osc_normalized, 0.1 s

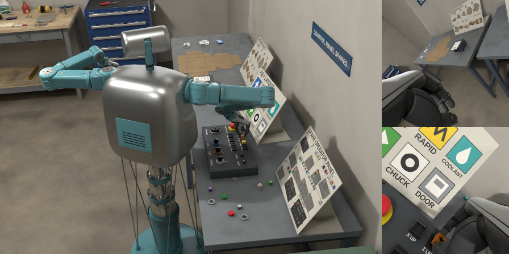R 349 -331 86, 0 0 -100, 50 -87 0, 6, tips 16 31 124, 16 60 125, 6 45 63. L 312 420 319, 0 1 -100, -100 -1 0, 8, tips 15 -35 125, 24 -58 125, 6 -59 126. Base. Camera -1421 -938 1304, 76 39 -53, 43 -90 -6

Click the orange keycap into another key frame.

[0.001, 0.000, -0.013, 0.000, 0.000, 0.000, 1.00, 0.000, 0.000, 0.000, 0.000, 0.000, 0.000, 0.000, 0.000, 0.000, 0.000, 0.000, 0.000, 0.000, 0.000, 0.000, 0.82, 0.000, 0.000, 0.000, 0.000, 0.000, 0.000, 0.000, 0.000, 0.000, 0.000, 0.000, 0.000]
